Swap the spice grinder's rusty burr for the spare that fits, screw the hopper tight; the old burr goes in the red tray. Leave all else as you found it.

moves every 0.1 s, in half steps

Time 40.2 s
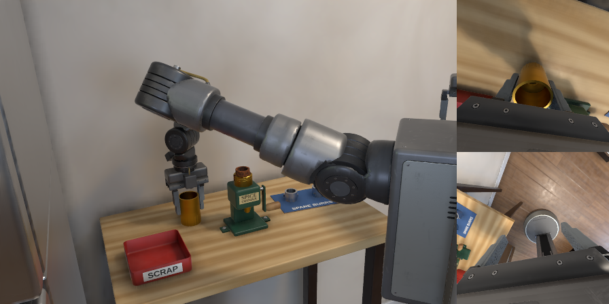C520 R640583487500600500592500460110e667497423 L463640508500600500592500539057e465542452

hold
hold
L500500500500500500517
hold
hold
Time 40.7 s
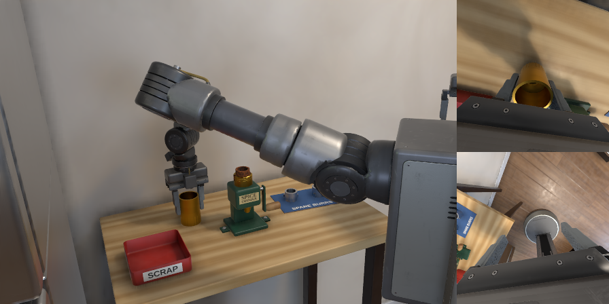C520 R640583487500600500592500460110e667497423 L463640508500600500592500539061e465542452

hold
hold
hold
L501490498
L501474498
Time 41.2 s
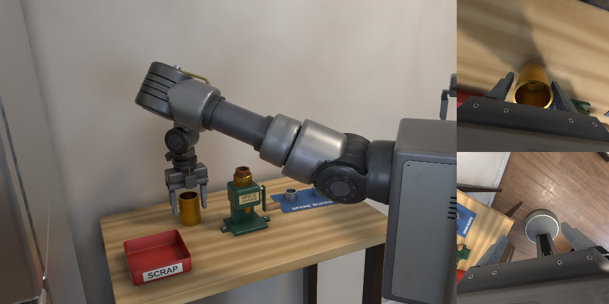C520 R640583487500600500592500460110e667497423 L463640508500600500592500539074e465542452

L500448500500500500495
L502420501
L508400498499502502500e525438482
L519394495500504500500e530432481
